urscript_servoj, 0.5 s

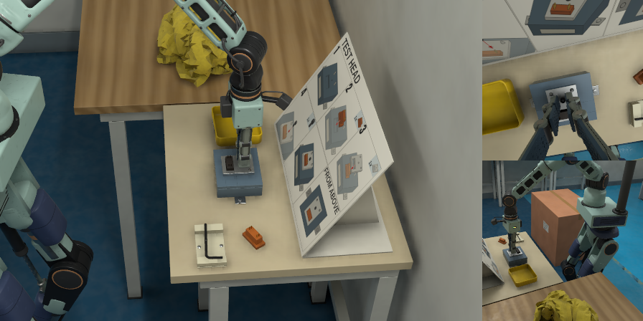R joints -44 54 -36 95 42 46 152, 532 172 868, 0 1 -100, 28 -96 -1, 14. Torso joints 411. Base. Camera 663 -1117 2082, -8 72 -69, 99 13 3
servoj([-0.7678, 0.9413, -0.6286, 1.6540, 0.7401, 0.7972, 2.6536])
rq_move(230)
set_torso([0.411])
set_base([0.000, 0.000, 0.0000])

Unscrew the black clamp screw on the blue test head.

servoj([-0.7692, 0.9443, -0.6345, 1.6524, 0.7489, 0.8016, 2.6924])
rq_move(255)
